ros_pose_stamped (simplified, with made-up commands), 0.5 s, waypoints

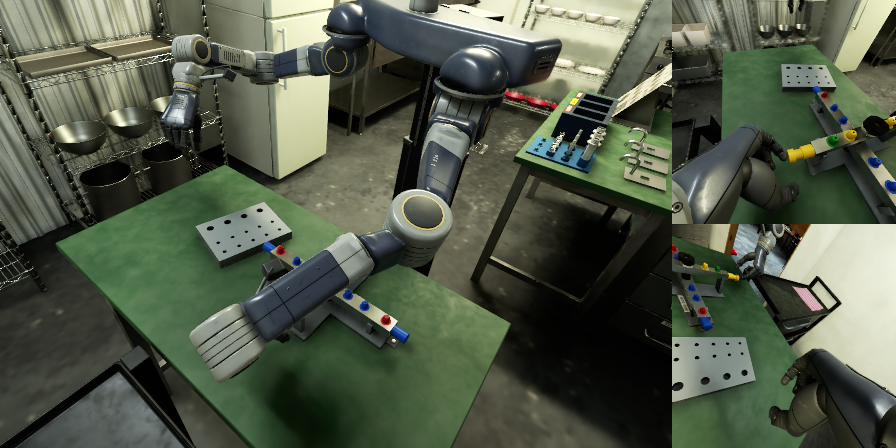R 516 -217 1058, 0 0 -100, 64 77 0, 21, tips 15 22 124, 15 72 125, 6 44 74, -10 40 66, -21 39 60. L 526 293 954, -60 1 -80, -33 91 26, 20, tips 15 -22 124, 15 -72 125, 6 -43 74, -10 -40 66, -22 -40 59. Base. Camera 659 656 1527, -43 -63 -64, -85 52 6
right_pose: {position: {x: 0.5162, y: -0.2169, z: 1.0578}, orientation: {x: -0.342, y: -0.940, z: -0.002, w: 0.001}}
right_gripper: {position: 0.0206}
right_thumb: {thumb_x: 0.0150, thumb_y: 0.0221, thumb_z: 0.1241}
right_index: {index_x: 0.0148, index_y: 0.0718, index_z: 0.1253}
right_middle: {middle_x: 0.0061, middle_y: 0.0437, middle_z: 0.0739}
right_ring: {ring_x: -0.0100, ring_y: 0.0404, ring_z: 0.0661}
right_little: {little_x: -0.0215, little_y: 0.0386, little_z: 0.0597}
left_pose: {position: {x: 0.5260, y: 0.2928, z: 0.9537}, orientation: {x: 0.203, y: -0.928, z: -0.072, w: 0.306}}
left_gripper: {position: 0.0205}
left_thumb: {thumb_x: 0.0149, thumb_y: -0.0221, thumb_z: 0.1242}
left_index: {index_x: 0.0151, index_y: -0.0717, index_z: 0.1253}
left_middle: {middle_x: 0.0062, middle_y: -0.0434, middle_z: 0.0739}
left_ring: {ring_x: -0.0102, ring_y: -0.0401, ring_z: 0.0661}
left_little: {little_x: -0.0217, little_y: -0.0395, little_z: 0.0595}
base: {forward: 0.0000, left: 0.0000, turn_left: 0.000}

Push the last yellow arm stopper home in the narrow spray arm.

right_pose: {position: {x: 0.5172, y: -0.2171, z: 1.0572}, orientation: {x: -0.342, y: -0.940, z: -0.002, w: 0.002}}
right_gripper: {position: 0.0205}
right_thumb: {thumb_x: 0.0150, thumb_y: 0.0220, thumb_z: 0.1241}
right_index: {index_x: 0.0146, index_y: 0.0715, index_z: 0.1252}
right_middle: {middle_x: 0.0060, middle_y: 0.0438, middle_z: 0.0735}
right_ring: {ring_x: -0.0100, ring_y: 0.0404, ring_z: 0.0654}
right_little: {little_x: -0.0212, little_y: 0.0386, little_z: 0.0597}
left_pose: {position: {x: 0.5154, y: 0.2895, z: 0.9535}, orientation: {x: 0.203, y: -0.927, z: -0.072, w: 0.307}}
left_thumb: {thumb_x: 0.0150, thumb_y: -0.0218, thumb_z: 0.1242}
left_index: {index_x: 0.0150, index_y: -0.0719, index_z: 0.1253}
left_middle: {middle_x: 0.0062, middle_y: -0.0435, middle_z: 0.0742}
left_ring: {ring_x: -0.0103, ring_y: -0.0402, ring_z: 0.0654}
left_little: {little_x: -0.0210, little_y: -0.0395, little_z: 0.0590}
